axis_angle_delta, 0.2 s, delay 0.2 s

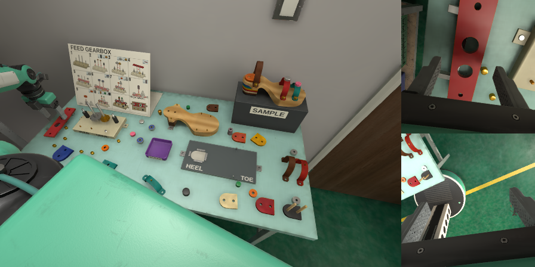R 496 -412 522, 0 0 -100, 0 -100 0, 110. L 330 880 57, 0 0 -100, 33 -94 0, 72. Base. Head 27 52. Camera 121 36 659, 55 28 -79, 46 -89 0

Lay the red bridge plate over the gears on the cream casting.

right position: -0.1 0.0 0.0
left position: 0.0 0.1 -1.4; rotation: 0.26 -0.96 -0.05 0.3; gripper: 5.8
base: 0.0 0.0 0.0
head: -0.1 0.0
